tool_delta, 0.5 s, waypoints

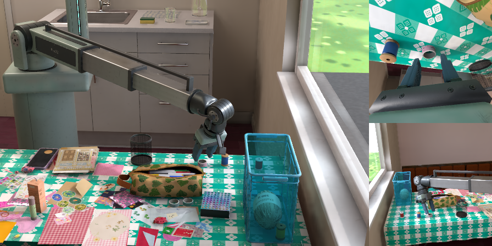R 61 786 1596, -23 88 41, -87 0 -50, 45. Camera 828, 0 39 92, 100 0 0

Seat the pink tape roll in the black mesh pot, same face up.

R513500517
